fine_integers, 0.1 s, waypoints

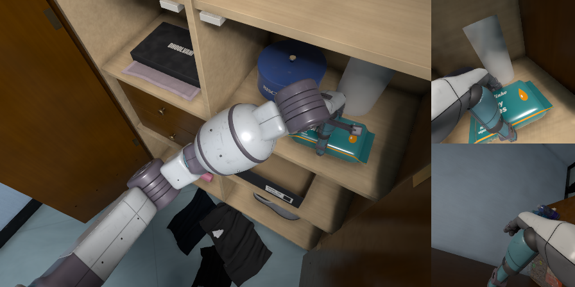R 519 -496 1242, 84 54 1, 54 -83 -18, 119, tips 21 -14 152, 30 130 154, 6 130 155. L 866 -37 939, 5 -22 -97, -100 -7 -4, 105, tips 21 3 154, 30 -122 156, 5 -122 154. Camera 405 -37 1550, 39 34 -86, 54 -84 -9
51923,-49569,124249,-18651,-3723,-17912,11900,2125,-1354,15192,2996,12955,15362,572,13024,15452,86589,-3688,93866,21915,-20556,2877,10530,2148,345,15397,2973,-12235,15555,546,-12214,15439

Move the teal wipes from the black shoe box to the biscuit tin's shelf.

51902,-49583,124243,-18651,-3721,-17913,11900,2124,-1353,15192,2996,12954,15362,572,13023,15453,86590,-3712,93707,21935,-20575,2961,9049,2156,-2739,15573,2891,-10456,15809,576,-11043,15454
